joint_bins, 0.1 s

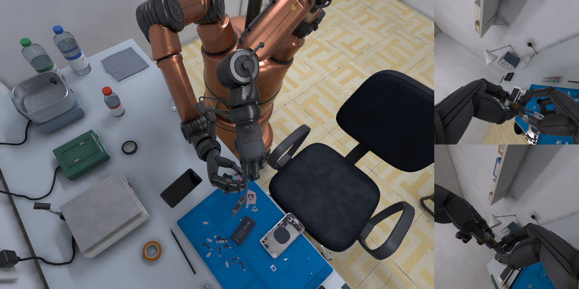R joints 6 55 12 89 137 55 -91, 671 10 247, 30 94 16, 94 -32 12, 9, tips 12 27 104, 20 49 105, 5 50 105, -9 35 50. L joints -32 47 -6 66 -70 53 79, 661 11 282, 28 13 -95, -89 -34 -31, 12, tips 13 -28 105, 18 -52 105, 4 -52 105, -8 -26 62. Torso joints 40. Camera 874 -42 793, -47 -3 -88, -13 99 3

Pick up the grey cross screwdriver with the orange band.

128 128 128 128 128 128 128 0 128 128 128 128 128 128 128 128 128 128 128 128 128 128 128 128 128 128 128 37 128 128 128 128 128 128 128 128 128 128 128 128 128
